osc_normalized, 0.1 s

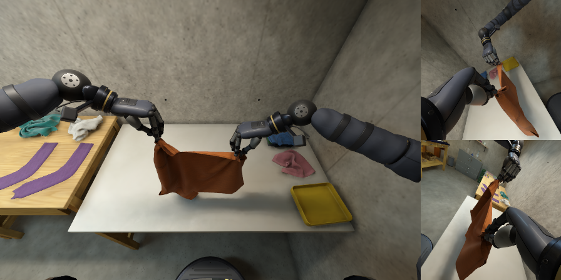R 462 -95 393, -10 28 -96, 16 95 26, 0, tips 15 37 125, 21 52 126, 6 51 125, -13 47 122, -27 49 109. L 461 164 477, -10 -28 -96, -20 95 -26, 0, tips 11 -48 122, 22 -49 125, 5 -51 128, -13 -47 121, -28 -49 109. Base. Head 0 49. Camera 128 0 837, 66 0 -75, 0 -100 0

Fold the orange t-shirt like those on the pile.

[0.050, -0.002, -0.051, -0.006, -0.010, -0.018, 1.00, 0.000, 0.000, 0.000, 0.000, 0.000, 0.000, 0.000, 0.000, 0.000, 0.000, 0.000, 0.000, 0.000, 0.000, 0.000, 0.053, -0.003, -0.052, 0.007, -0.010, 0.011, 1.00, 0.000, 0.000, 0.000, 0.000, 0.000, 0.000, 0.000, 0.000, 0.000, 0.000, 0.000, 0.000, 0.000, 0.000, 0.000, 0.000, 0.000, 0.000, 0.000, 0.000]
